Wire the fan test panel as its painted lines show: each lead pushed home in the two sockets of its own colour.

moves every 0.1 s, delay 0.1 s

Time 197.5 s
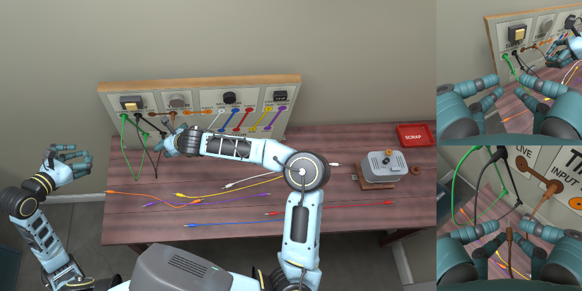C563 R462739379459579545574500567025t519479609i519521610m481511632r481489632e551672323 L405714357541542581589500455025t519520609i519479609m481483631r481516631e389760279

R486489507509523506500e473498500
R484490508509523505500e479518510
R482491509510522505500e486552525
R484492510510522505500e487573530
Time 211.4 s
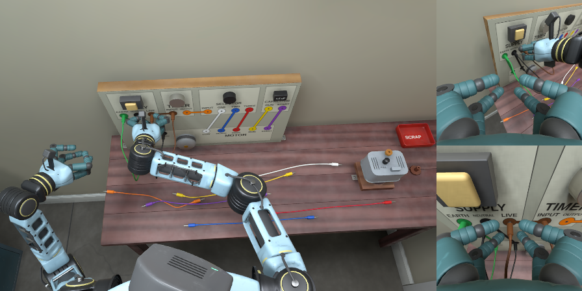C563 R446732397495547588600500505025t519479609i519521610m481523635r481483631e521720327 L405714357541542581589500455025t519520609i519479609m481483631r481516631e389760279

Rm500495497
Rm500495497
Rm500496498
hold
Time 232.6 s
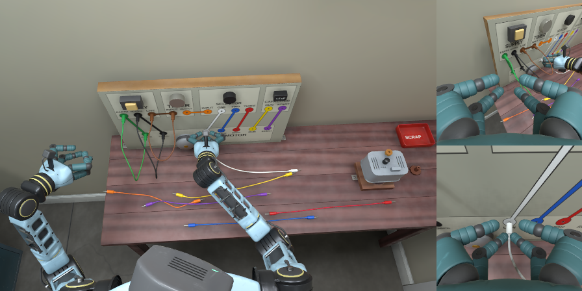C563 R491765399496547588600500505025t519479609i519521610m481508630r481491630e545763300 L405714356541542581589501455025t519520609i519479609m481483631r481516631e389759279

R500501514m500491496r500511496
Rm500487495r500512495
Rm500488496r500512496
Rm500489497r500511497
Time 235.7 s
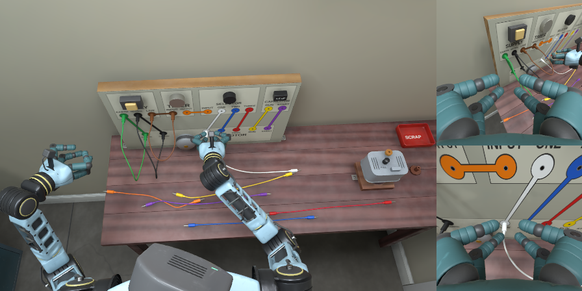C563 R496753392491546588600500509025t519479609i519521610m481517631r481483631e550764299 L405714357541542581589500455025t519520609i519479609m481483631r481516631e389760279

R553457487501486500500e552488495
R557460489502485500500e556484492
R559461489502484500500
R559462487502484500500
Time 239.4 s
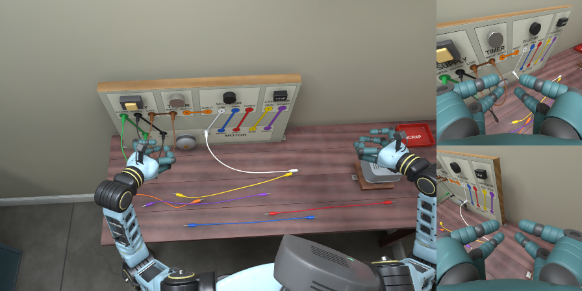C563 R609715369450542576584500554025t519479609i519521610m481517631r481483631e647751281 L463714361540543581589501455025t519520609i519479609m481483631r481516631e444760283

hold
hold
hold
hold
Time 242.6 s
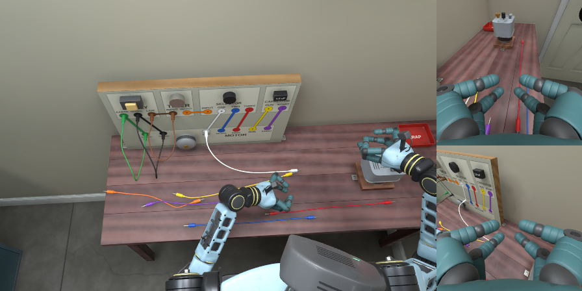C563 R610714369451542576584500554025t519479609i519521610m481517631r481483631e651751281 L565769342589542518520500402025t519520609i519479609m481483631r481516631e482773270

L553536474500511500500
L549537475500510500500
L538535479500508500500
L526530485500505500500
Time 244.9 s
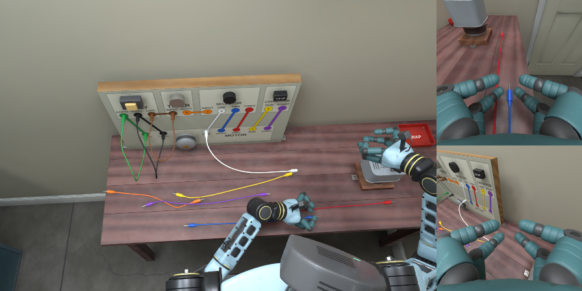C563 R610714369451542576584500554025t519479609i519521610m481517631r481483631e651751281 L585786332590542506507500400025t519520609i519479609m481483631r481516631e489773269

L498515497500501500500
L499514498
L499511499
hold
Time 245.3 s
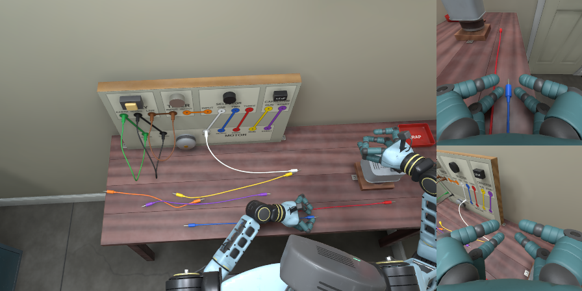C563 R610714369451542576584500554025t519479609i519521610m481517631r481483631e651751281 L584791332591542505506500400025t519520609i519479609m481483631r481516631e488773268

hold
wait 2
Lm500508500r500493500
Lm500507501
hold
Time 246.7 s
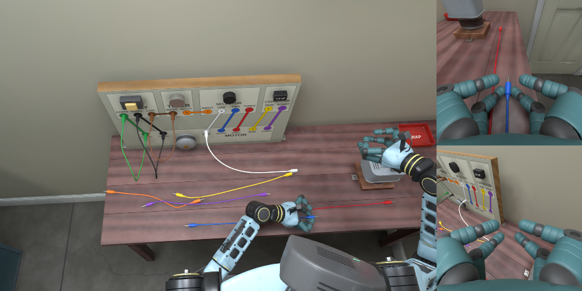C563 R610714368451542576584500554025t519479609i519521610m481517631r481483631e651751281 L584792332590542505506500400025t519520609i519479609m481486633r481509632e488773268

Lr500497497
Lr500498497
hold
Lm500507497r500497500
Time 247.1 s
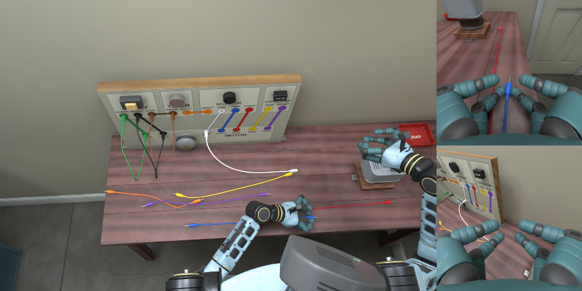C563 R610714369451542576584500554025t519479609i519521610m481517631r481483631e651751281 L584792332591542505506500400025t519520609i519479609m481486633r481510631e488773268

Lm500510496r500495501
Lr500493501
hold
Lr500489498
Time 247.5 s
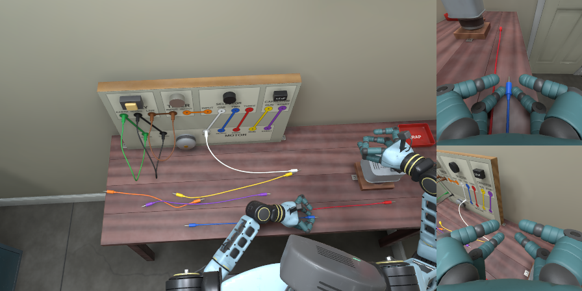C563 R610714369451542576584500554025t519479609i519521610m481517631r481483631e651751281 L584792332591542505506500400025t519520609i519479609m481487633r481511633e488773268

Lr500488495
Lr500489495
Lr500492496
Lr500493496
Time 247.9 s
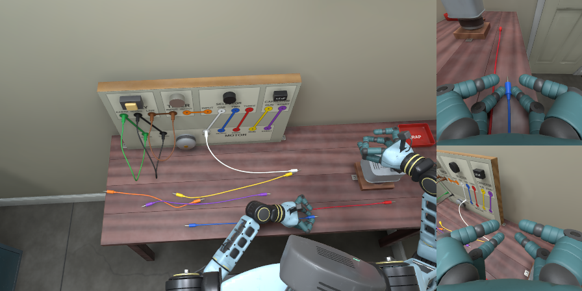C563 R610714368451542576584500554025t519479609i519521610m481517631r481483631e651751281 L584792332591542505506500400025t519520609i519479609m481487633r481510633e488773268

hold
hold
Le494500505
Le479499518
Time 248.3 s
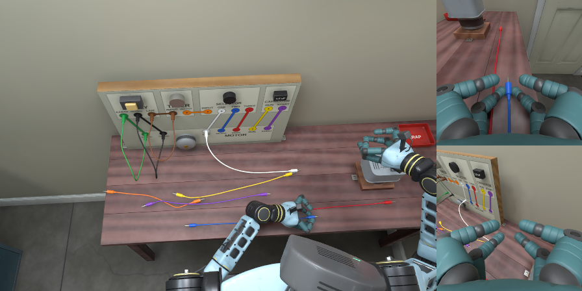C563 R610714369451542576584500554025t519479609i519521610m481517631r481483631e651751281 L584792332591542505506500400025t519520609i519479609m481487632r481511632e488773268

Le465495531
L499500499e458490541
Le458484546
Le461479548
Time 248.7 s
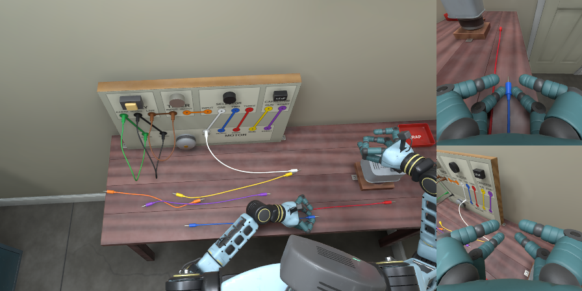C563 R610714369450542576584500554025t519479609i519521610m481517631r481483631e651751281 L585792332590542505506500400025t519520609i519479609m481487632r481511632e480772276

L495494501500498500500r500497498e467478541
L490482506499494500500r500494497e474484525
L483472512500489500500r500492496
L477469518500483500500r500488495
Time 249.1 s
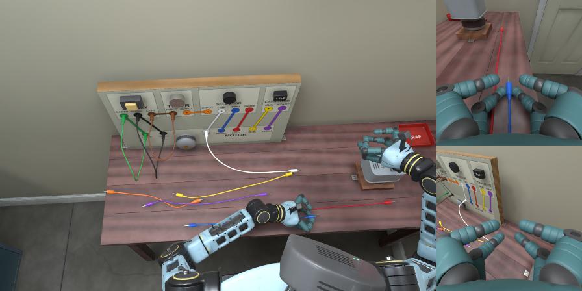C563 R610714369450542576584500554025t519479609i519521610m481517631r481483631e651751281 L584790333590543508508500400025t519520609i519479609m481488632r481512632e469766289

L473472522500479500500m500508496r500486494
L470478525500476500500r500484493
L469482526500475500500
L469485526500475500500
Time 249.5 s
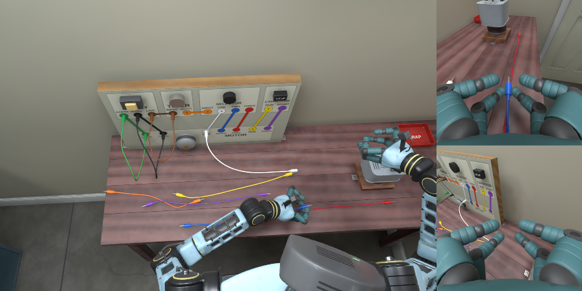C563 R610714369450542576584500555025t519479609i519521610m481517631r481483631e651751281 L576781339587543525528500404025t519520609i519479609m481487632r481510631e464767285

L469487525500475500500
L469488525500474500500
L469489525500474500500
L468490525500474501500
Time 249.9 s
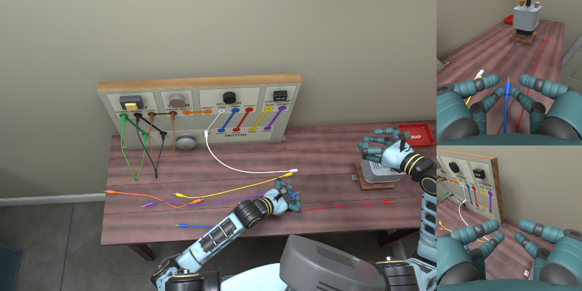C563 R610714369450542576584500555025t519479609i519521610m481517631r481483631e651751281 L567777348577543547553499415025t519520609i519479609m481485632r481508631e466770276

L469490525500474501500
L469490525500474501500
L469491525500474501500
L469490525500474501500
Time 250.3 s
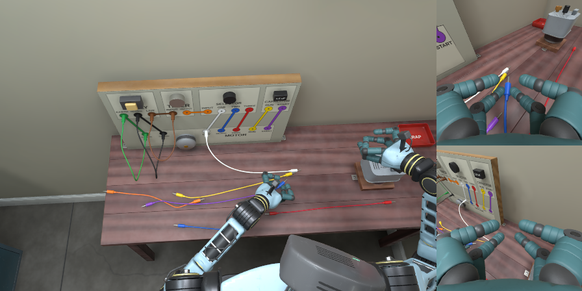C563 R610714369450542576584500554025t519479609i519521610m481517631r481483631e651751281 L557774357561544566574499432025t519520609i519479609m481485632r481508631e472773268

L469490525500474501500
L470490525500474501500e533501494
L470490525500474500500e533500498
L470490526499474500500
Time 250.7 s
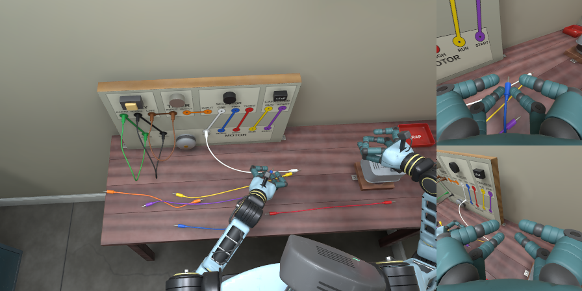C563 R610714369451542576584500554025t519479609i519521610m481517631r481483631e651751281 L547770366540544580589500455025t519520609i519479609m481485632r481508631e482774264

L470490527499474500500
L470489528499474501500e533495513
L471489530499475501500e522494524
L473489532499476501500e510493535
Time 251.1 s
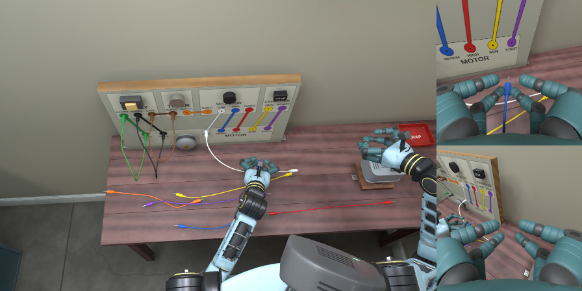C563 R610714369451542576584500554025t519479609i519521610m481517631r481483631e651751281 L537767375517545588598499482025t519520609i519479609m481485632r481508631e492773266

L474490535500479500500e503492541
L477491537500482500500e499490543
L476493533500487500500e497491536
L472496524e491494523
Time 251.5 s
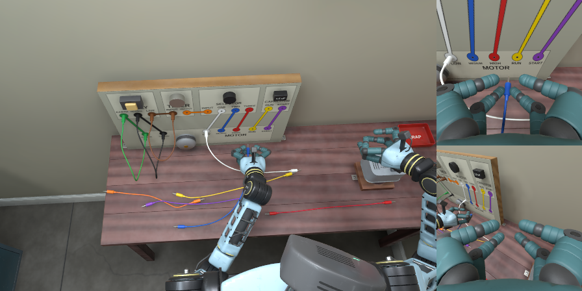C563 R610714369451542576584500554025t519479609i519521610m481517631r481483631e651751281 L528764386495545589600500506025t519520609i519479609m481485632r481508631e494771278

L467499515e486499511
L465501509e483501504
L467501506e483501501
L470501505e484501500
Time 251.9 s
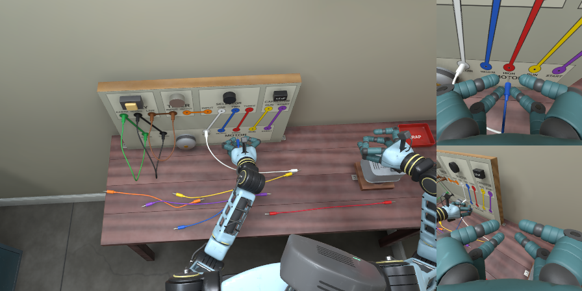C563 R610714369450542576584500554025t519479609i519521610m481517631r481483631e651751281 L519764393489546588599500512025t519520609i519479609m481485632r481508631e491770283

L474501504e486501500
L477501502
L480500501
L484500501
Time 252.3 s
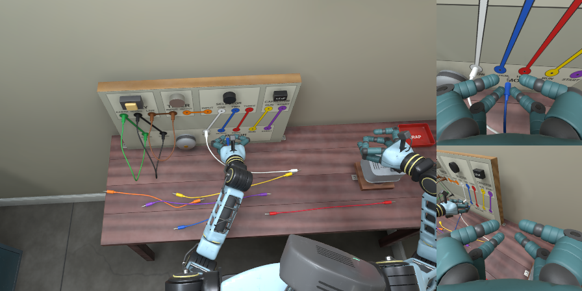C563 R610714369450542576584500554025t519479609i519521610m481517631r481483631e651751281 L510764395489546588599500512025t519520609i519479609m481485632r481508631e486770283

L488500501500499500500
L492500500
hold
hold
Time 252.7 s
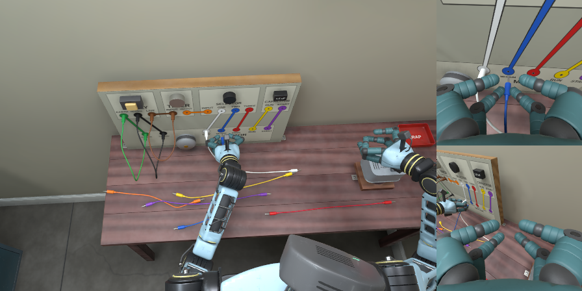C563 R610714369450542576584500554025t519479609i519521610m481517631r481483631e651751281 L506764396489546588599500512025t519520609i519479609m481485632r481508631e484770283

hold
hold
L499499500
L498499503499500500500
L498499505497500500500
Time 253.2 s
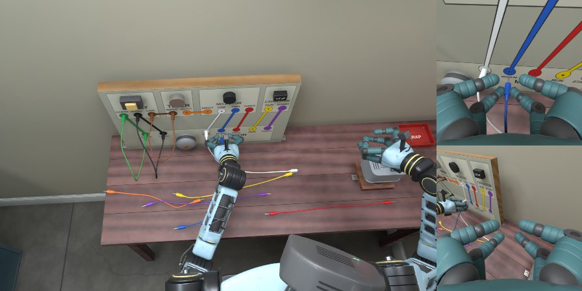C563 R610714369451542576584500554025t519479609i519521610m481517631r481483631e651751281 L506764396489546588599500513025t519520609i519479609m481485632r481508631e484770283

L498499506
L498499506498499499500
L498499506
L499499505
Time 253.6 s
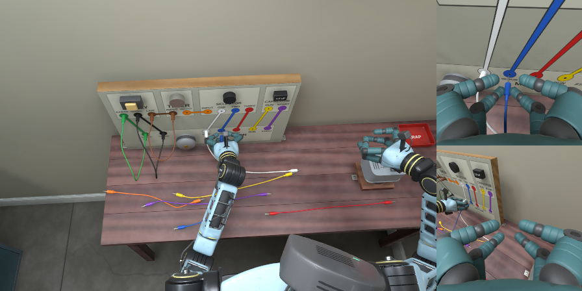C563 R610714369451542576584500554025t519479609i519521610m481517631r481483631e651751281 L505764398488548587599500513025t519520609i519479609m481485632r481508631e485769285

L499499505500500500500
L499499505
L499499505
L499500506
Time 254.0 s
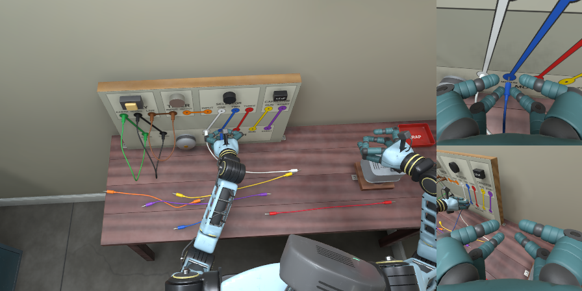C563 R610714369451542576584500554025t519479609i519521610m481517631r481483631e651751281 L505764400488548587599500514025t519520609i519479609m481485632r481508631e485768288

L498499506
L498499507
L498500507
hold
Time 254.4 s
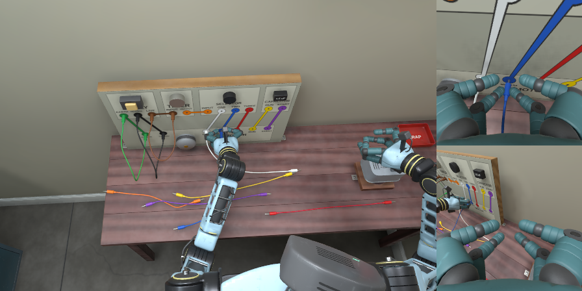C563 R610714368451542576584500554025t519479609i519521610m481517631r481483631e651751281 L505764402488549587599500513025t519520609i519479609m481485632r481507630e485768289

hold
L498499502r500502501
Lr500503502
Lr500503503
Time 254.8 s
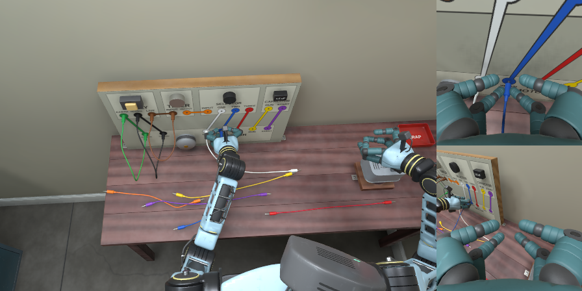C563 R610714368451542576584500554025t519479609i519521610m481517631r481483631e651751281 L505764402488549586599500514025t519520609i519479609m481486632r481509631e486768289

Lr500499502
Lr500494499
Lm500508497r500490497
hold
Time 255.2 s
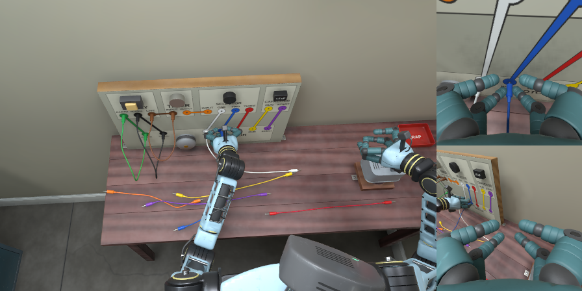C563 R610714368450542576584500554025t519479609i519521610m481517631r481483631e651751281 L505764403488549587599500514025t519520609i519479609m481489631r481512634e486768290

hold
hold
Lm500494500r500505500
Lm500491500r500507500
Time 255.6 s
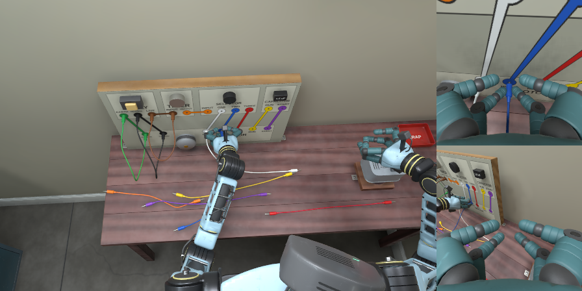C563 R610714368451542576584500554025t519479609i519521610m481517631r481483631e651751281 L505764403488549587599500513025t519520609i519479609m481488631r481512633e486768290

Lm500492499r500509500
Lm500495500r500504500
Lm500500501r500500499
Lm500502501r500498498
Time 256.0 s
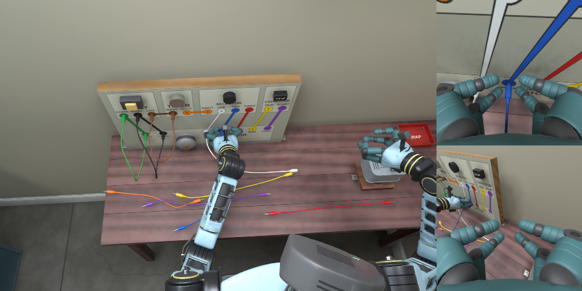C563 R610714369451542576584500554025t519479609i519521610m481517631r481483631e651751281 L505764403488548587599500513025t519520609i519479609m481481630r481519633e486767290

hold
Lm500502500
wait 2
L499501491501504500500
L499503484502508500500e483506485
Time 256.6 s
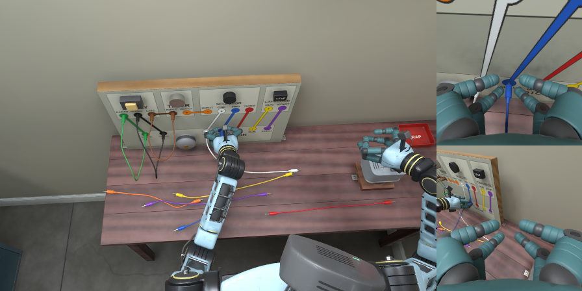C563 R610714369451542576584500554025t519479609i519521610m481517631r481483631e651751281 L505764403488548587599500513025t519520609i519479609m481483631r481517632e486768290

L499503484502508500500
L499501489
hold
hold
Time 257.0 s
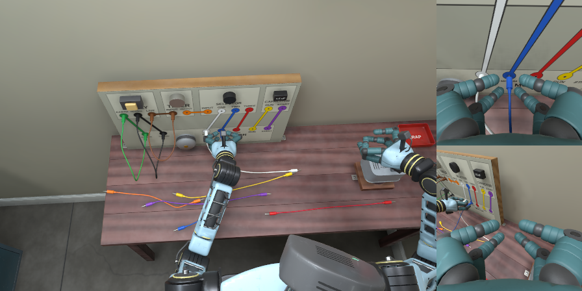C563 R610714368450542576584500554025t519479609i519521610m481517631r481483631e651751281 L505765399495547588600500506025t519520609i519479609m481483631r481517632e481769285

hold
hold
Lm500507500r500493500
Lm500511498r500488497
Lm500511498
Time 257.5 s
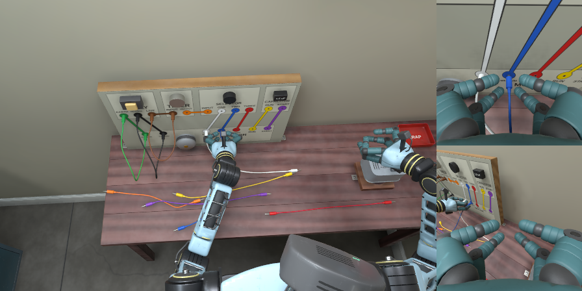C563 R610714369450542576584500554025t519479609i519521610m481517631r481483631e651751281 L505765399495547588600500506025t519520609i519479609m481484631r481516632e481769285

L499500499r500493498
Lm500508497r500491497
Lm500512495r500487495
Lm500514494r500486494
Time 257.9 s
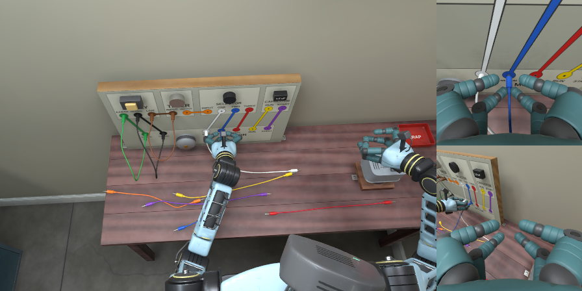C563 R610714369451542576584500554025t519479609i519521610m481517631r481483631e651751281 L505765399495547588600500506025t519520609i519479609m481491631r481509631e481769285

Lm500515493r500485493
hold
hold
L499499504
L498500510
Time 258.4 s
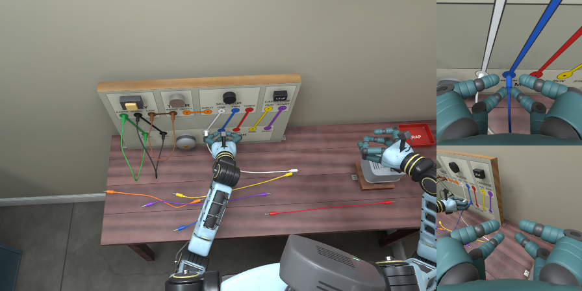C563 R610714369451542576584500554025t519479609i519521610m481517631r481483631e651751281 L505765399495547588600500506025t519520609i519479609m481491631r481508631e481769285

L498500514
L498500516
L498501515
L498500513m500506498r500496498
